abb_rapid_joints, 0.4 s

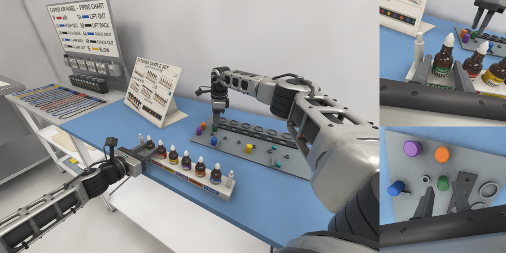R joints 89 51 -93 46 -88 87 -57, 538 -485 58, 0 0 -100, 79 -62 0, 34. L joints 62 10 -87 69 -8 4 -108, 551 -171 46, 42 -89 -17, -91 -42 0, 41. Torso joints 390. Base. Camera 113 -50 423, 69 -47 -55, -57 -82 0
T_ROB_R: MoveAbsJ [89.1,50.9,-92.6,45.8,-88.0,87.3,-56.9], vmax, fine, tool0;
T_ROB_R: g_MoveTo 33.7;
T_ROB_L: MoveAbsJ [62.4,9.6,-87.1,69.1,-8.2,3.7,-107.8], vmax, fine, tool0;
T_ROB_L: g_MoveTo 40.9;
Set_torso [389.9];
Set_base [0.0,0.0,0.0];

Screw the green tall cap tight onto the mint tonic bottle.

T_ROB_R: MoveAbsJ [86.5,50.4,-92.5,45.0,-87.7,84.7,-57.2], vmax, fine, tool0;
